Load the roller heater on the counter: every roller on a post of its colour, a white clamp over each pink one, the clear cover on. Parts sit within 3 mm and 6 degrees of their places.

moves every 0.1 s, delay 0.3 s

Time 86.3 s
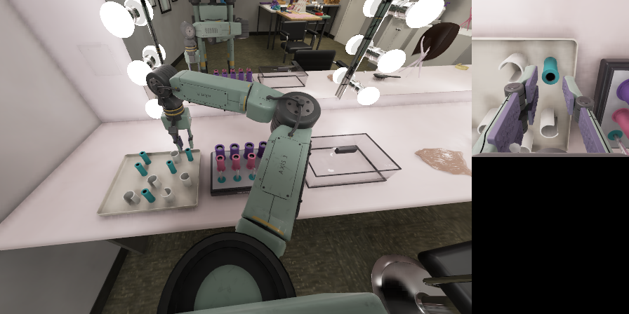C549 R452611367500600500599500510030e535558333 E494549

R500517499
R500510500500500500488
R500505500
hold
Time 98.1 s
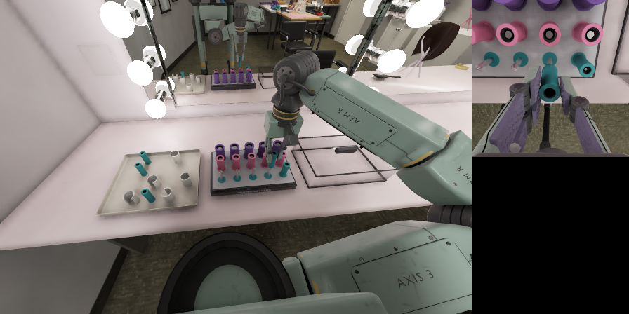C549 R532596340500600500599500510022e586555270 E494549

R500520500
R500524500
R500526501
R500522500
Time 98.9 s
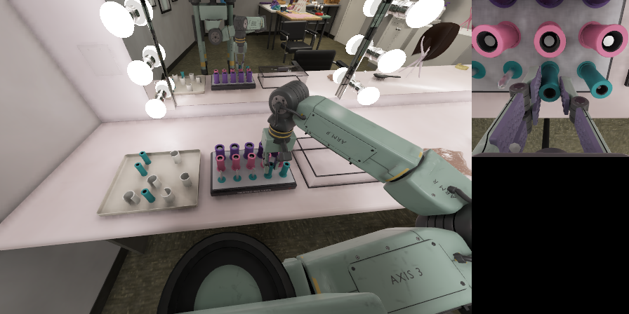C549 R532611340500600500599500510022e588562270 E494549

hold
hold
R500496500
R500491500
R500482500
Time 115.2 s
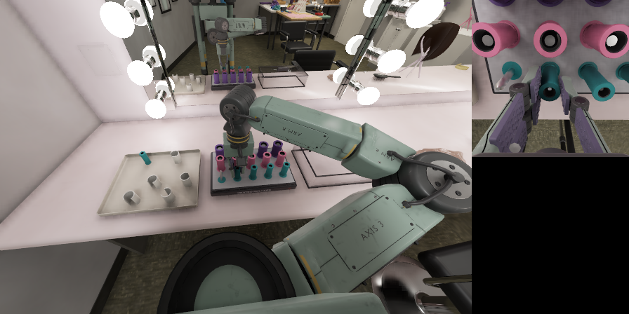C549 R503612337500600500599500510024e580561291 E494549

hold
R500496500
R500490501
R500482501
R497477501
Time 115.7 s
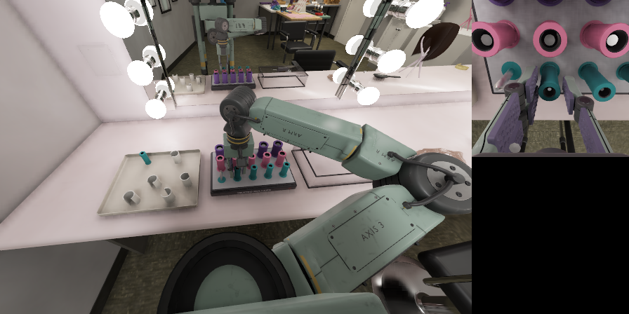C549 R503612337500600500599500510030e581561291 E494549

R483477504
R467483508e478479528
R456493512
R452501514
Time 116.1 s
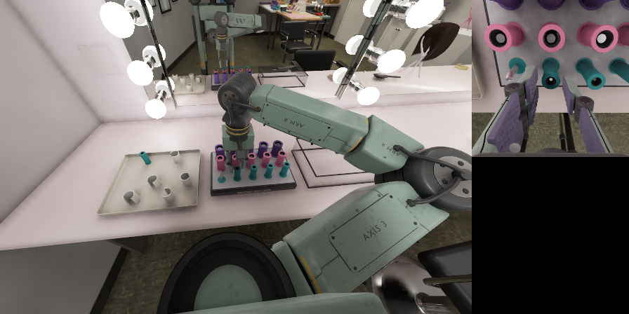C549 R502603337500600501599500510030e580558291 E494549

R449505514
R449505513
R449504513
R450504514
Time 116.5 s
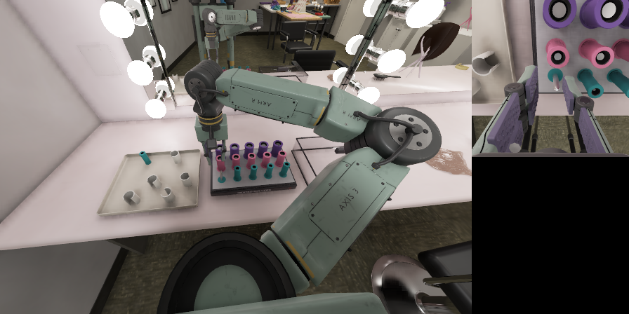C549 R483601342500600500599500510030e568550306 E494549

R450504514
R450504514
R449504514
R449504514
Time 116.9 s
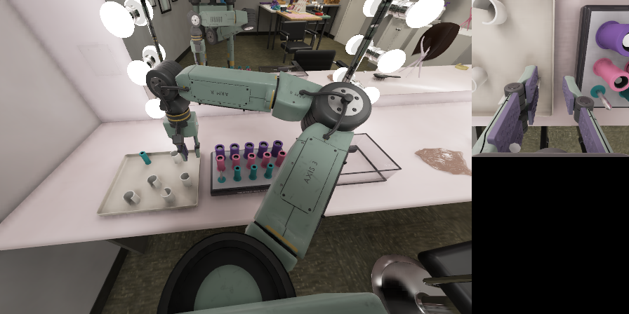C549 R460603348501600500599499510030e549547322 E494549

R450504513e453499516
R449504514
R449503515
R451504514
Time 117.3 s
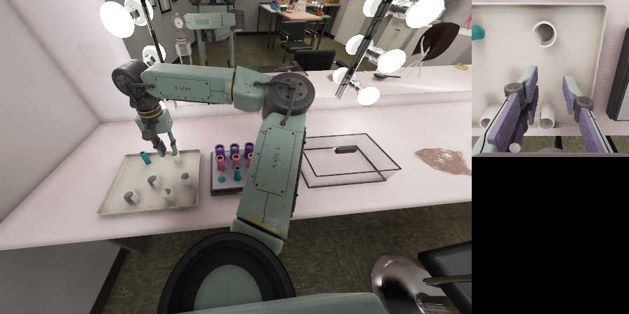C549 R438604354501600500599499510030e528547333 E494549

R456508512
R462511511
R476512508
R490512504
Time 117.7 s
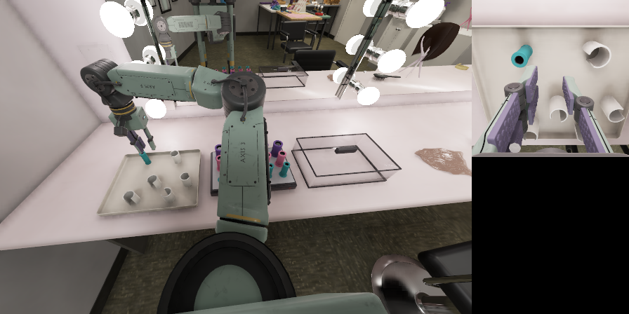C549 R416606359501600500599499510030e506549338 E494549

hold
R500503501
hold
hold
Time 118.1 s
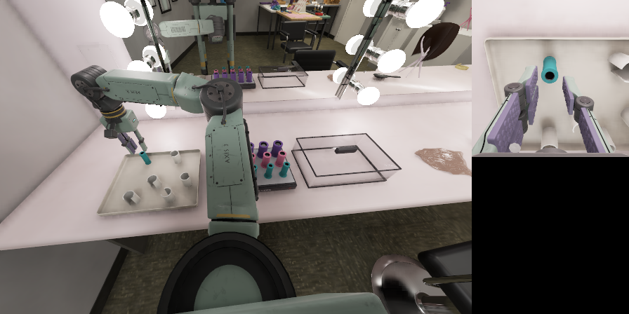C549 R407611362500600500599500510030e494553339 E494549

R500505500
R500511500
R500518500
R500521500
R500517500
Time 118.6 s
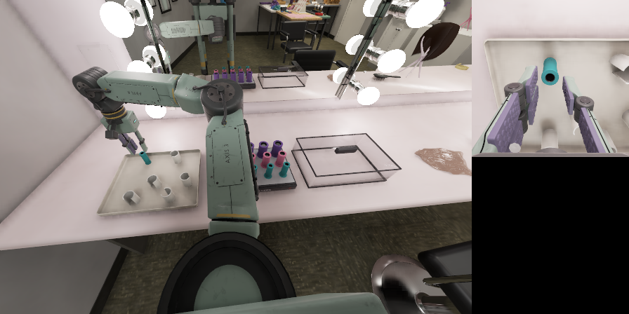C549 R407612362500600500599500510030e494553339 E494549

R500510500500500500488
R501505500
R500503500
hold
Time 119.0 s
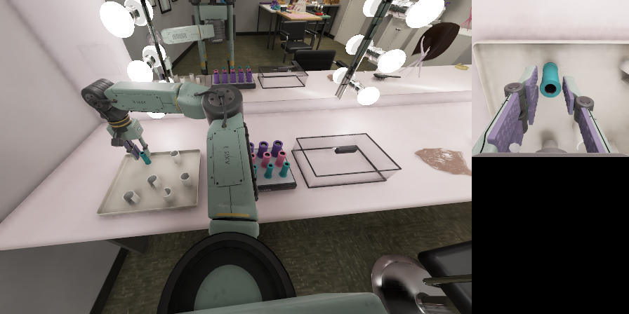C549 R407620362500600500599500510030e495557340 E494549

R500500500
R500495500
R500486500
R500472500
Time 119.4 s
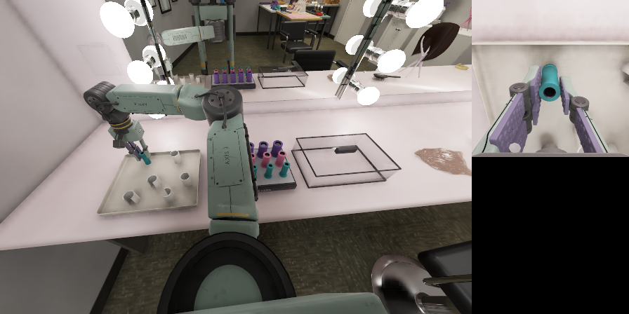C549 R407621362500600500599500510022e494558341 E494549

R502460500
R509453497
R518454494
R531462489
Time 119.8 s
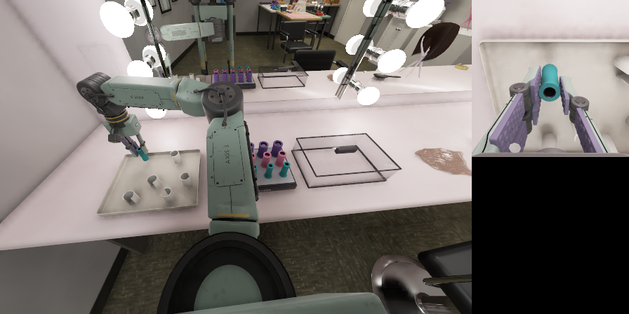C549 R407612362500600500599500510022e495555340 E494549

R542474486
R549486484
R550494483e549505494
R552498483e551511493
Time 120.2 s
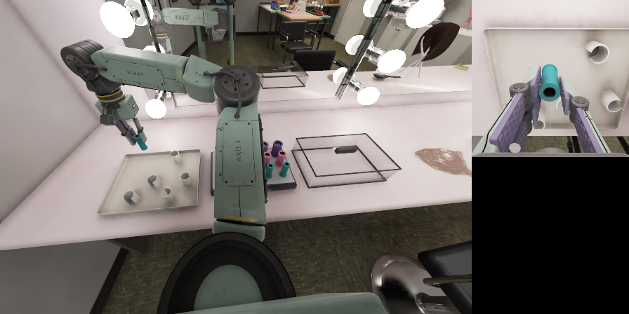C549 R417594359500600501599500510022e502545337 E494549

R553500483
R551501483
R551501483
R552501483
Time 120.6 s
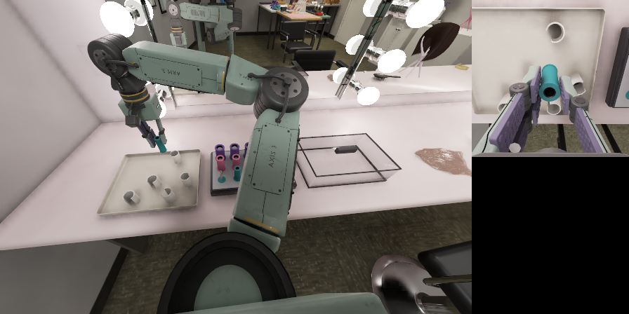C549 R439591351499600501599500510022e524545333 E494549

R551501483e546502470
R551501483e545500465
R551501483e543506465
R549503484e539513467
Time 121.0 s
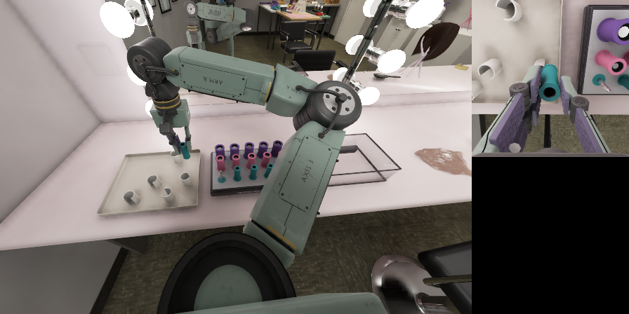C549 R462592344499600501599500510022e546548324 E494549

R540506486e531514471
R526510491e520511480
R514511496
R505507499
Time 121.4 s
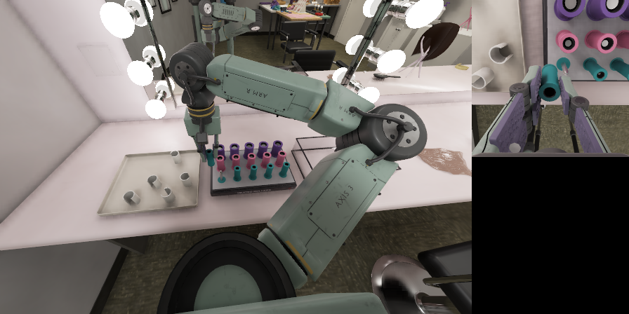C549 R483592337500600501599500510022e565550309 E494549

hold
hold
hold
R500505500
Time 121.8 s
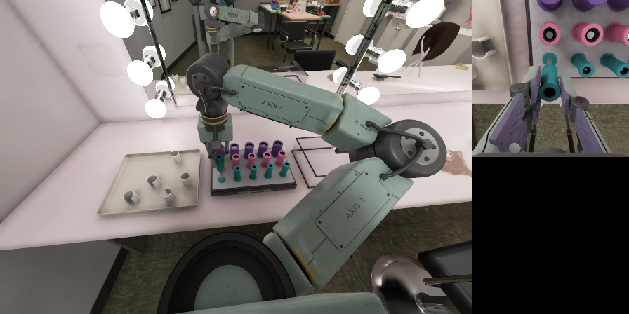C549 R489596335500600500599500510022e571554303 E494549

R500511499
R500516500
R500520501
R500524500
R500526500
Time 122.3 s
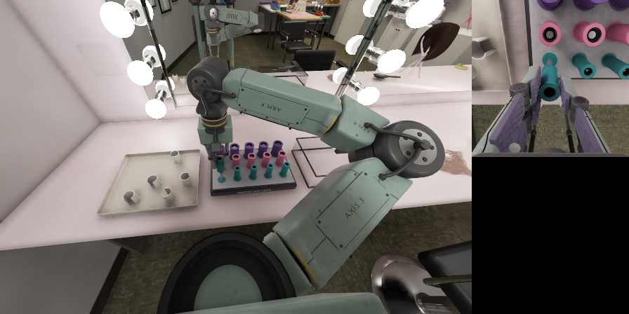C549 R489598335500600500599500510022e571555304 E494549

R500522500
R500514500500500500510
R500506500500500500508
R500502500
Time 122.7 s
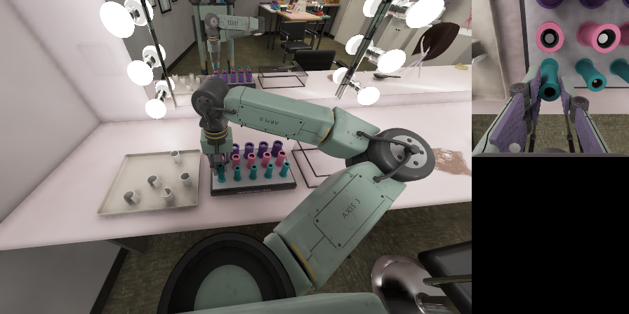C549 R489608335500600500599500510022e572560304 E494549

hold
hold
hold
R500495500
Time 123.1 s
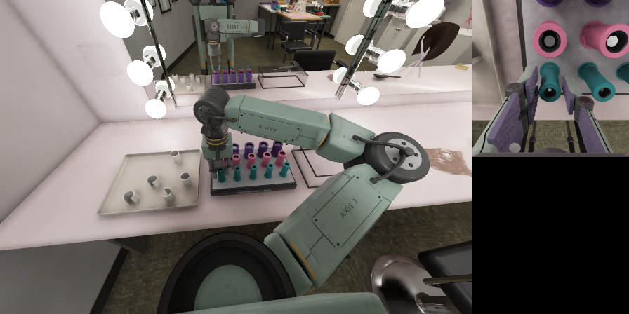C549 R489612335500600500599500510030e573562304 E494549

R500490500
R500482500
R498476500500502500500
R489478501500513500500
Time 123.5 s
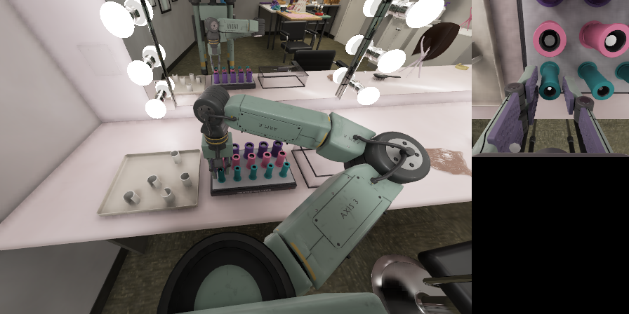C549 R489611335500600500599500510030e573562304 E494549

R478485501500525500513
R470495502500531500500e478472514
R468504502500531500500e476475515
R468509502500531501500e476490520
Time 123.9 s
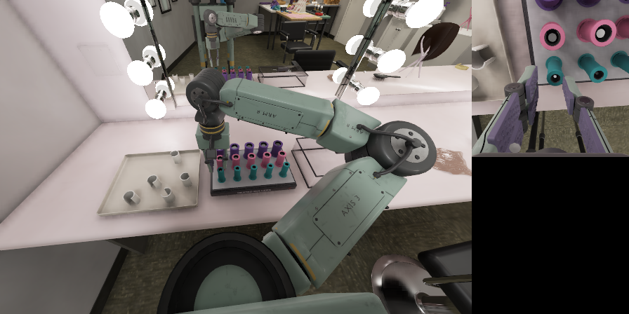C549 R485602336500600500600500496030e571556305 E494549

R468511502500531501500e476500524
R467513502500532501500e475508527
R469514502500532501500e475509525
R471517501500531501500e476502519
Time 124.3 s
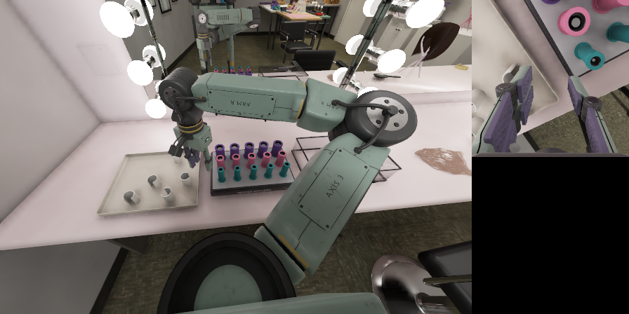C549 R471603336500600500587500451043e560547312 E494549

R474519501500529500500e478495514
R484517501501518500500e485498509
R492514500501508501500
R498507500500502501500
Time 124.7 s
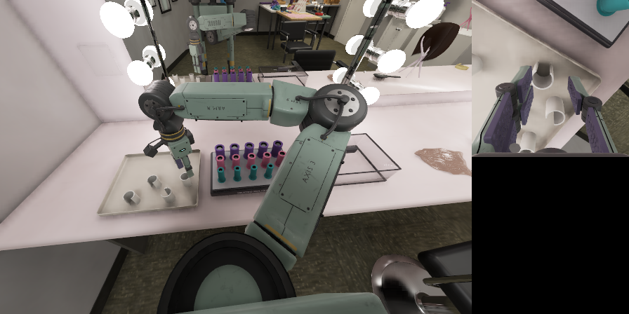C549 R458610337500600499556499417043e549549323 E494549

hold
R500500500
hold
R500501500
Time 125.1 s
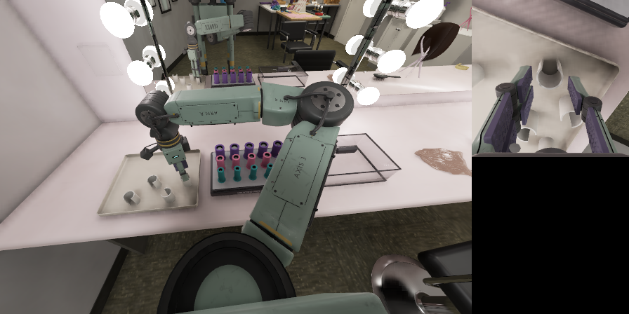C549 R455615337500600500545500411043e544549326 E494549

R500505500
R500510500
R500515500
R500519500
R500516500
R500509500500500500489
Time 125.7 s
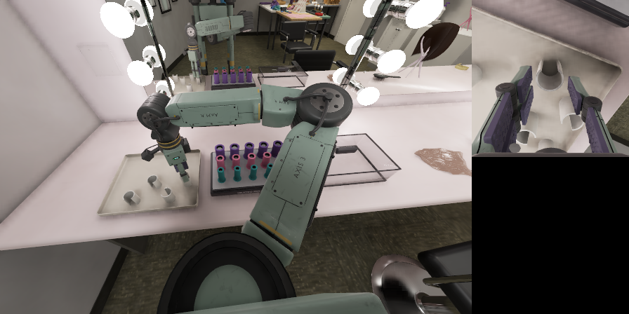C549 R455618337500600500545500411043e544550326 E494549

R500504500
R500502500
hold
hold
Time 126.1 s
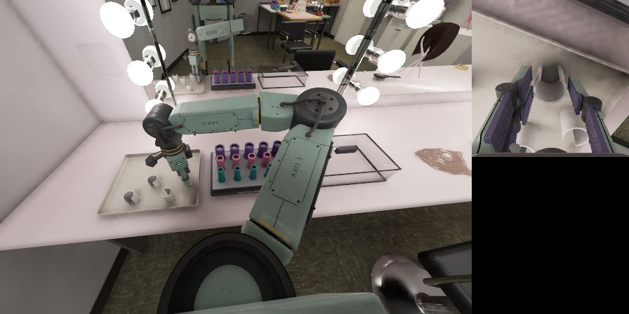C549 R455624337500600500545500411042e544553327 E494549

hold
R500500500
R500494500
R500486500
R501472500
R503460501500502500500e503493495
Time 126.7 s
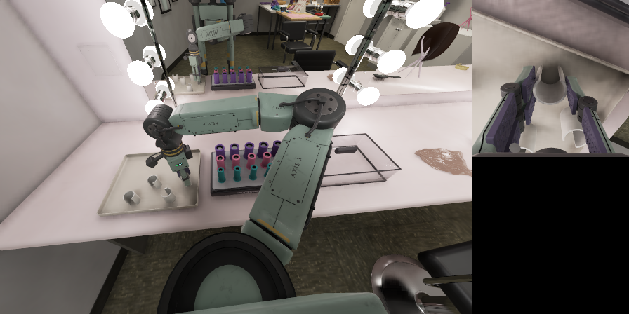C549 R455624337500600500545500411035e544553328 E494549

R510454502500512500500e509495492
R519454503500524500500e514487484
R532462506500530500500
R542473508499530500500
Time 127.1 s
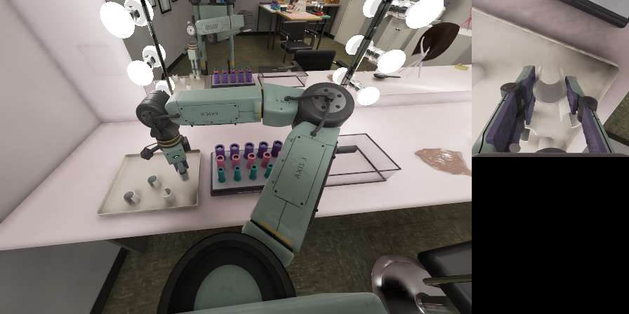C549 R455613337500600500544500410035e545549326 E494549

R550485510499531500500
R553494510500531499500
R554499510500531499500
R554500510500531499500
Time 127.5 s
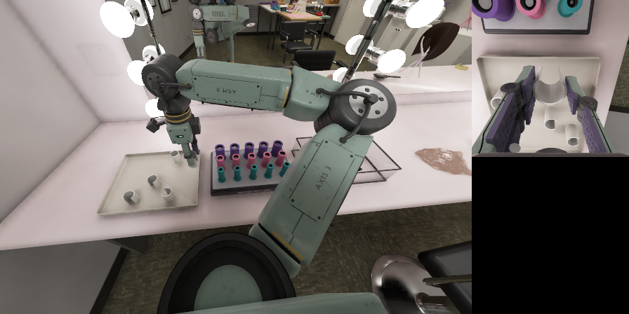C549 R468596340499600500505500400035e555544315 E494549

R555500510500531499500e527514470
R554500510500530499500e524517473
R554501511500530500500
R552500510500530500500
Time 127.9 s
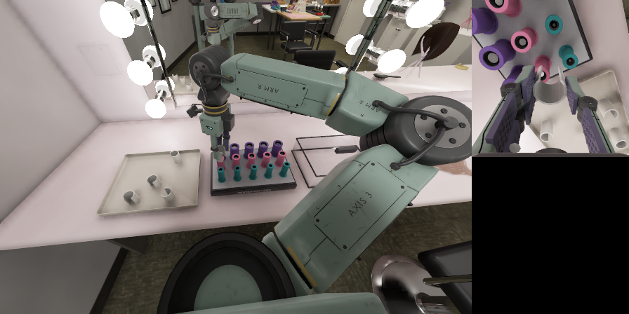C549 R491594344499600500459500409035e569543298 E494549

R554500510500531499500
R554500510500531499500
R552500510500529500500
R548502509500527500500
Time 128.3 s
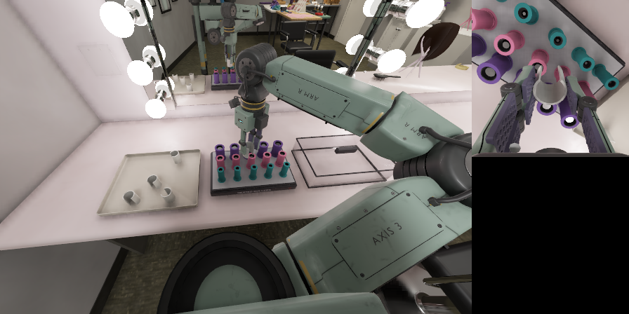C549 R515594349499600500423499437035e579547285 E494549

R537505507500521499500
R525508505500514499500
R513509503500507499500
R505507501
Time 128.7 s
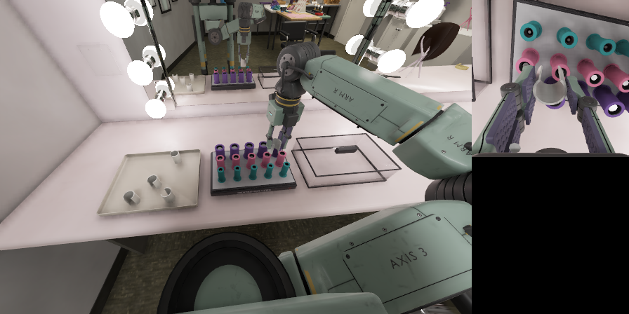C549 R538595353499600500403499476035e582547275 E494549

R501504501
hold
hold
hold
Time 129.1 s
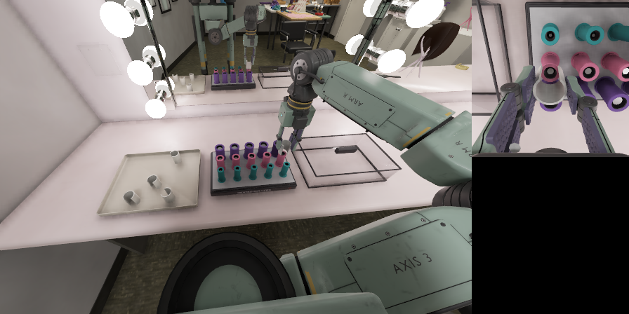C549 R545598354500600500401500490035e583548273 E494549

hold
R499501500
R499503499500499500500
R500505500
R500505500
R499505500
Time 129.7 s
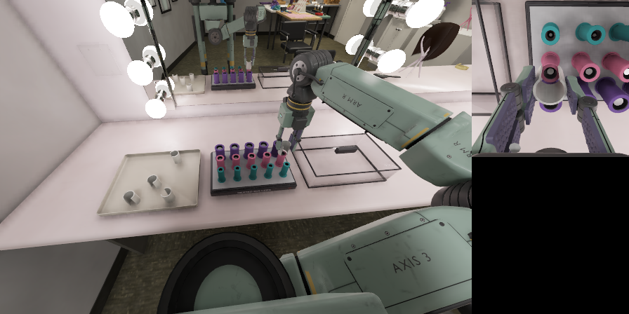C549 R545599355500600500401500489035e583548273 E494549

R500504500
R500502500
hold
hold
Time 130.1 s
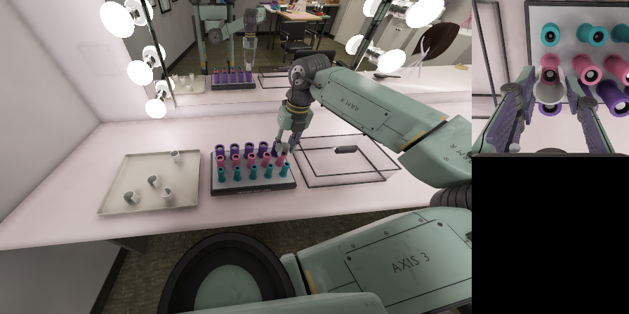C549 R545601354500600500401500489035e583549273 E494549

R500503500
R500508500
R500515500
R500521500
R500523500
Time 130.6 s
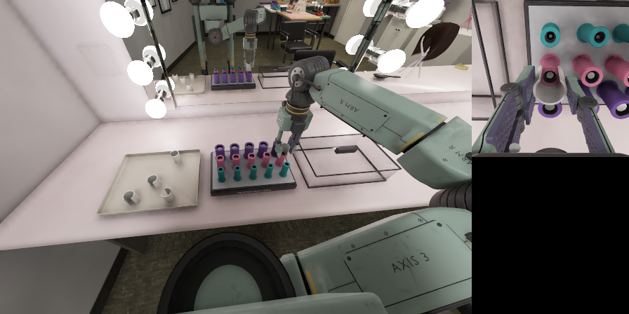C549 R545602355500600500401500489035e583549273 E494549

R500522500
R500517499
R500511500501500500510
R500505500500500500507
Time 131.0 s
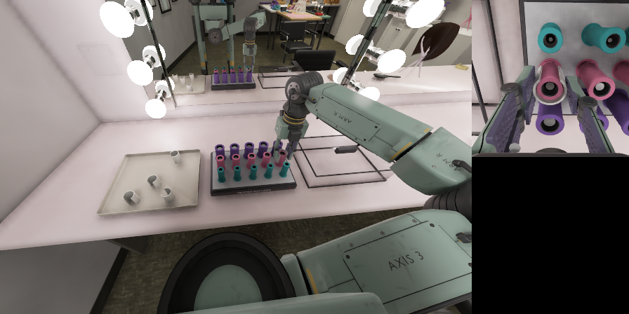C549 R545611354500600500401500489035e584553274 E494549

R500501500500500500500
hold
hold
hold
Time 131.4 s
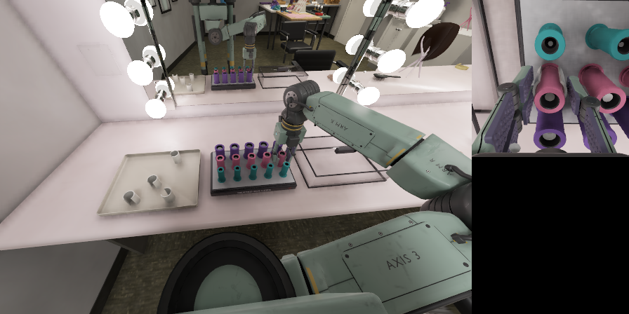C549 R545615354500600500401500489042e585555274 E494549

R500494500
R500486500
R500474500
R498466499500499500500
R484470495500494500500
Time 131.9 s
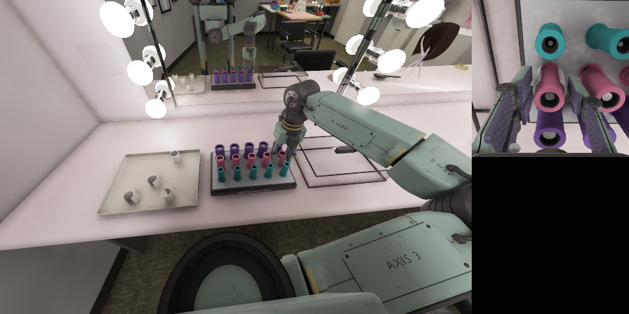C549 R545614354500600500401500489043e585555273 E494549

R468480490500487500500
R457490486500484500500
R453498484499483500500
R450502484499483500500
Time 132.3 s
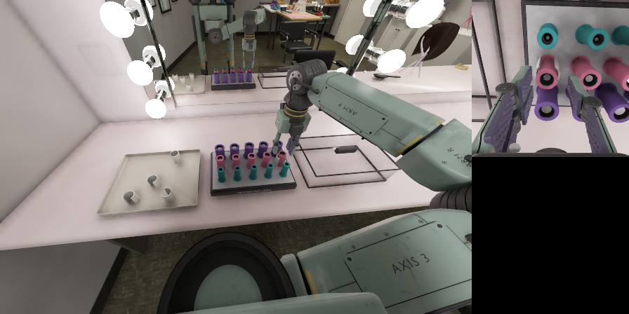C549 R542602354500600501401500485043e583549273 E494549

R451502485500483500500
R451503484500483501500
R450502484499483501500
R451502485499483501500
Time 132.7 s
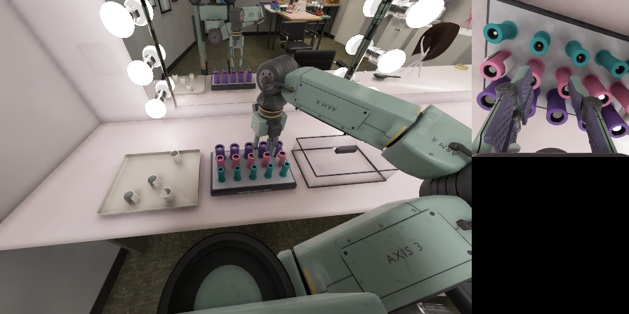C549 R522600347501600500408501461043e581547279 E494549

R451502485500483501500e484501533
R450502484500483501500e482512541
R451503484500483500500e478512543
R451505484500483500500
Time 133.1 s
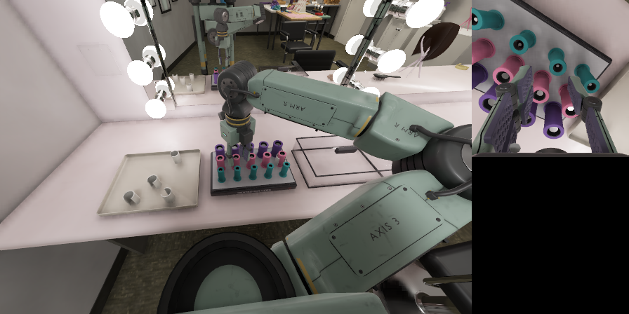C549 R501601340500600500421500438043e576545290 E494549

R452505485500484501500
R452508485499484501500
R452511485499483501500
R452512485500483501500
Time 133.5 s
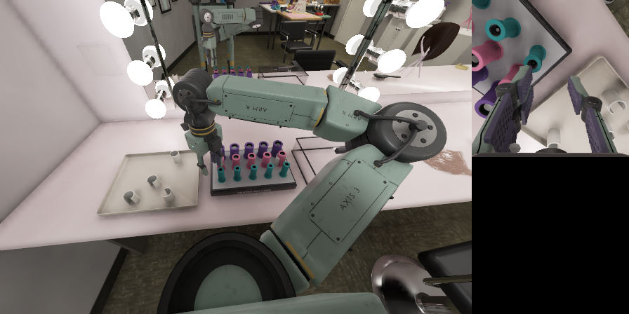C549 R479602333501600501440501420043e565548308 E494549

R453512485500483501500
R459514487500485501500
R465517489500487501500
R478516493500492501500
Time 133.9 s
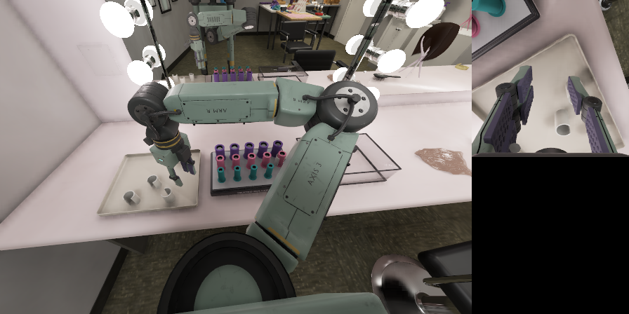C549 R457607326500600500463500407043e548546323 E494549

R491513497500497500500
R497507499
R499502500
hold
